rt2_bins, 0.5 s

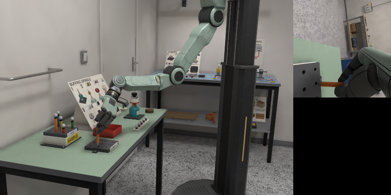R 754 315 97, 60 11 -79, -11 99 5, 0, tips 20 44 148, 22 71 150, 8 54 78, -14 51 69. Base. Camera 831 1620 523, -22 -95 -21, -97 22 2

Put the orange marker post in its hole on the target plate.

0 127 128 121 128 128 128 255 128 128 128 128 128 128 128 128 128 128 128 128 128 128 128
